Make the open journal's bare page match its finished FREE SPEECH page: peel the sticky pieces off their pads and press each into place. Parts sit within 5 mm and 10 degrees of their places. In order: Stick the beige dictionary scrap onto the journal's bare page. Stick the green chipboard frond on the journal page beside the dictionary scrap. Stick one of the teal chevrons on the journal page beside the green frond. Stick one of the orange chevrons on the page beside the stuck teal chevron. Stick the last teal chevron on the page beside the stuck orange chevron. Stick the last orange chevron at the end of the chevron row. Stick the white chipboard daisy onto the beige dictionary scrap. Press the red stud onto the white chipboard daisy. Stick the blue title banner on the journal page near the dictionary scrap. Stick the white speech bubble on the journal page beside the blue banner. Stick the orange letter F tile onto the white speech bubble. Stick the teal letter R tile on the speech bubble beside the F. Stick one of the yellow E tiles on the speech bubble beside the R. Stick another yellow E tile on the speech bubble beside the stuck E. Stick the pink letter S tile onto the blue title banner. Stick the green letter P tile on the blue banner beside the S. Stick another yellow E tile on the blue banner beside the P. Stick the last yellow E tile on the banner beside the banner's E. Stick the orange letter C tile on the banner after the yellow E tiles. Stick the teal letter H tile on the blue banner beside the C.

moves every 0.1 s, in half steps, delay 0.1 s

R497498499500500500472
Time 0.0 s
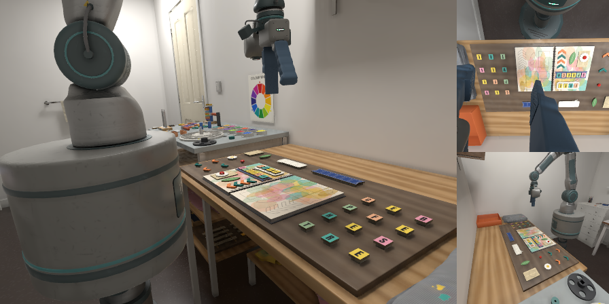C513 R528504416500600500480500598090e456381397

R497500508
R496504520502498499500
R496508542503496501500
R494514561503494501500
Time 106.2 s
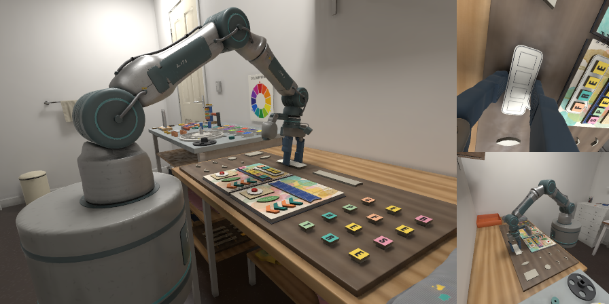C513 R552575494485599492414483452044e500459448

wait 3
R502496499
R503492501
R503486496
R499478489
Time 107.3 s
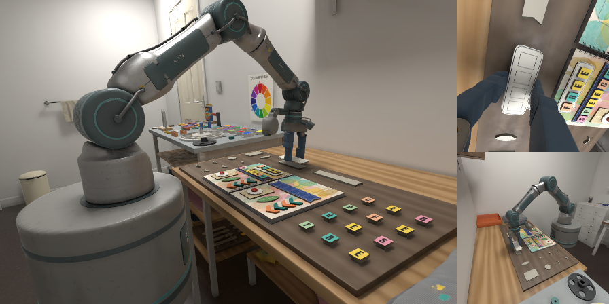C513 R553569487487599492414485452044e499454444

R497480397501500497500
R495484394501500497500
R496490395501500497500
R496494395501500497500
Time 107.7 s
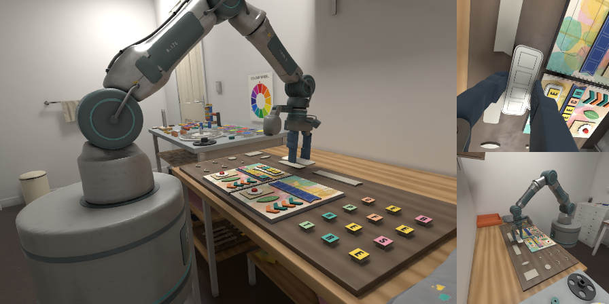C513 R552566467489599494413487452044e497443433

R498498394
R498500394501500497500
R497504397
R494508401500500496500
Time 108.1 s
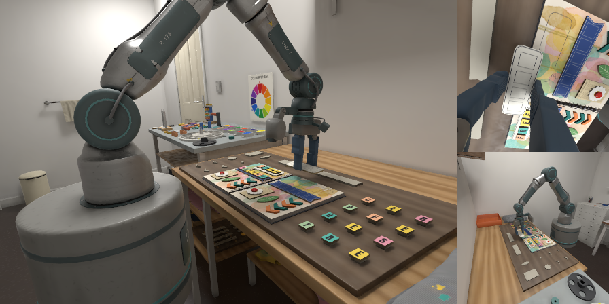C513 R552566445490599496413489451044e496436422

R496510415
R497510435
R500510458499500498500
R497508475
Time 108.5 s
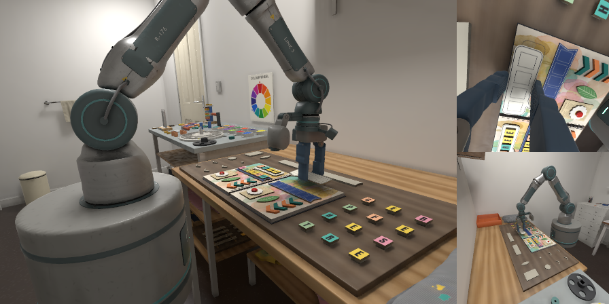C513 R551568430492600496413491451044e496433413

R499502489
R498498496
hold
hold
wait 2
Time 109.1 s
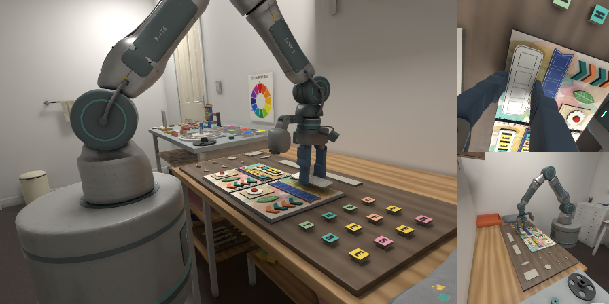C513 R551569428493600496413491451044e496433412

R498498501
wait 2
R497498499
hold
R497500499
R496508497502500499500
R496518497
R498520496
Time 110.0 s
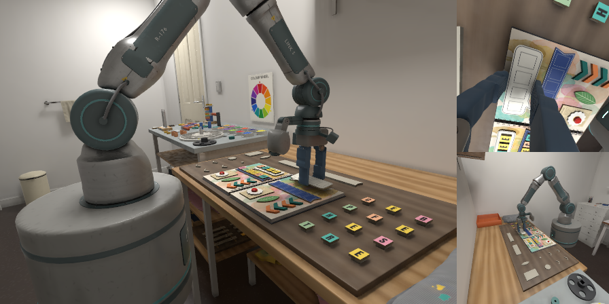C513 R551571428493600496413492451044e497433412

R499516498
R499508498
R497504499500500500510
R499500498499500498504
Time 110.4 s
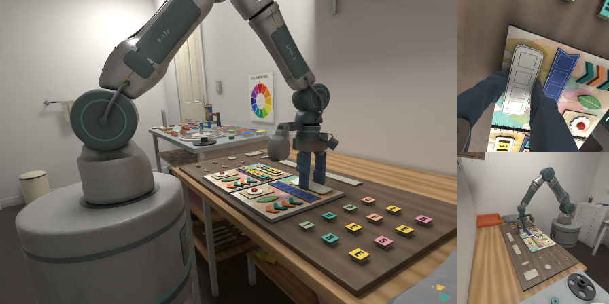C513 R551574427493600496413492451044e499435412

hold
hold
hold
hold
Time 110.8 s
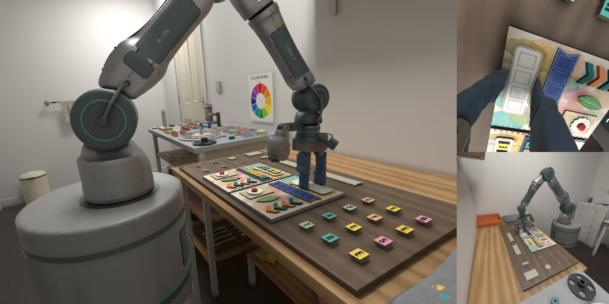C513 R551574427493600496413492451048e499435412

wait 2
R498490501
R501484502
R519484511
R536492520
R531504518
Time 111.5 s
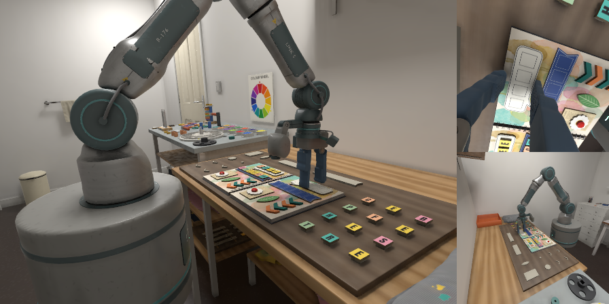C513 R552572428494600496413492451048e498435412

R511512508
R497518499
R496522497
R496524497
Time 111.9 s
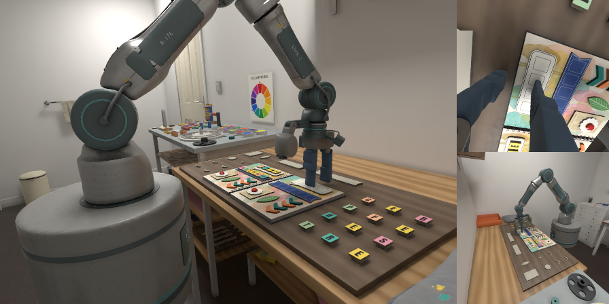C513 R557573431494600496413492451048e501438414

hold
hold
R496494497
R497468495501500502482
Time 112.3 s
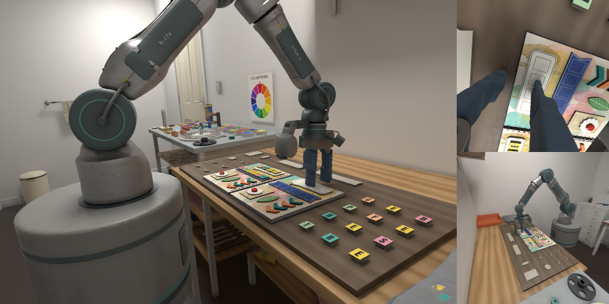C513 R557573431493600496413492451048e501438414

R503456479
R509460458499500503500
R519474433495498504500
R527486414495498507500
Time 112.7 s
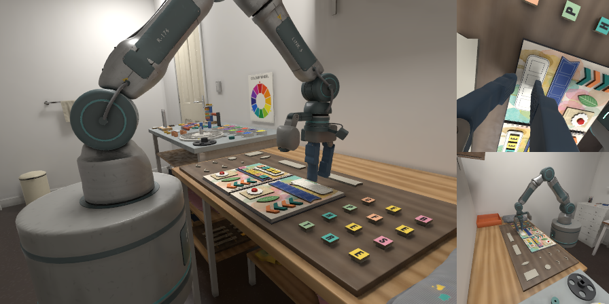C513 R557567427492600496413491451030e499435411

R528494402495500509500
R531498398495500509500
R532500400495500507500
R530504401493500508500
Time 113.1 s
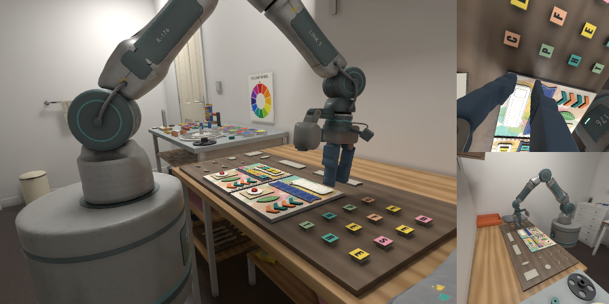C513 R563566408486599493414484451030e503437402

R528508402493500508500
R528512406495498507500
R524514422495498507500
R517514438495500507500
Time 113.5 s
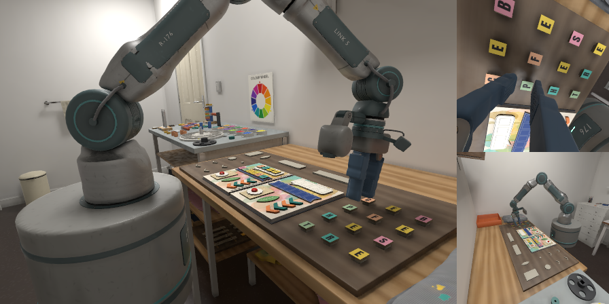C513 R570568388480597490415478452030e510443393

R510512462494500505500
R505508478
R501502493
R499498498
